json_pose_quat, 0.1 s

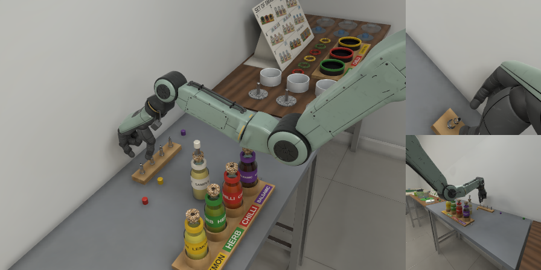R 748 178 89, 0 0 -100, 91 42 0, 19, tips 20 30 148, 20 83 150, 8 52 90, -14 48 80. Base. Camera -27 702 810, 56 -58 -59, -75 -66 -6
{"arm": {"position": [0.748, 0.178, 0.089], "rotation": [0.001, -0.539, -0.842, 0.002], "gripper": 0.019, "thumb": [0.020, 0.030, 0.148], "index": [0.020, 0.083, 0.150], "middle": [0.008, 0.052, 0.090], "ring": [-0.014, 0.048, 0.080]}, "base": [0.000, 0.000, 0.000]}

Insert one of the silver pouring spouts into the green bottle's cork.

{"arm": {"position": [0.748, 0.179, 0.089], "rotation": [-0.002, -0.539, -0.842, -0.001], "gripper": 0.021, "thumb": [0.020, 0.028, 0.148], "index": [0.020, 0.084, 0.150], "middle": [0.007, 0.052, 0.090]}}
